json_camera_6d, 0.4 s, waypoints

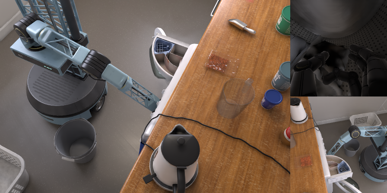R 268 272 1524, 66 74 14, -41 51 -76, 60, tips 0 -43 176, 30 41 178, 0 41 178, -30 -25 119. Camera 1884, 1 -51 -86
{"arm": {"position": [0.268, 0.272, 1.524], "rotation": [0.636, -0.441, -0.633, -0.407, 0.505, -0.761], "gripper": 0.060, "thumb": [0.000, -0.043, 0.176], "index": [0.030, 0.041, 0.178], "middle": [0.000, 0.041, 0.178], "ring": [-0.030, -0.025, 0.119]}}

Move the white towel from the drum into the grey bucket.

{"arm": {"position": [0.267, 0.300, 1.570], "rotation": [0.737, -0.318, -0.596, -0.357, 0.566, -0.743], "gripper": 0.060, "thumb": [0.000, -0.042, 0.176], "index": [0.030, 0.041, 0.179], "middle": [0.000, 0.041, 0.179], "ring": [-0.030, -0.025, 0.119]}}
